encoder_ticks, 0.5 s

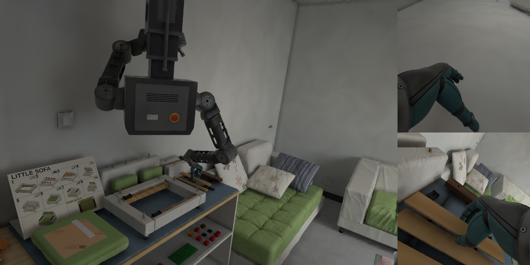R joints -14 30 -22 99 -16 -72 92, 373 -357 72, -1 0 -100, 55 -83 -1, 33, tips 15 22 124, 24 70 125, 7 70 125, -10 43 56. L joints 133 -8 -84 67 57 -89 19, 530 -138 911, 67 51 -54, -71 65 -27, 96, tips 15 12 123, 21 -106 124, 4 -106 125, -13 -107 122. Torso joints 583. Base. Camera -1275 223 864, 91 -32 -25, -31 -95 9
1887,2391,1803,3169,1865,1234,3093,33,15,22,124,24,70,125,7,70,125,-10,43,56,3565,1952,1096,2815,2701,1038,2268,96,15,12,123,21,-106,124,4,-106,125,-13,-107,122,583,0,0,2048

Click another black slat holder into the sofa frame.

1881,2359,1765,3143,1815,1239,3136,18,17,48,116,23,58,122,6,57,121,-10,43,56,3565,1952,1096,2815,2701,1038,2268,96,15,12,123,21,-106,124,4,-106,125,-13,-107,122,584,0,0,2048
